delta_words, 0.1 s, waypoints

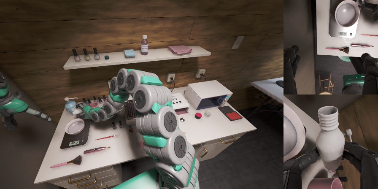R -461 619 507, -85 34 40, -10 -85 52, 38, tips 0 -27 145, 12 27 146, -12 29 146. L -523 436 285, 0 100 0, 97 0 23, 126, tips 0 75 145, 12 -74 147, -12 -74 147. Camera 1498, 0 67 74, 100 0 0

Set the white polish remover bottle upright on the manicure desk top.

R right 9 near 4 tipnear 4 cw 1 close 15t500513496i500492498m500490497 L right 1 near 1 tipleft 1
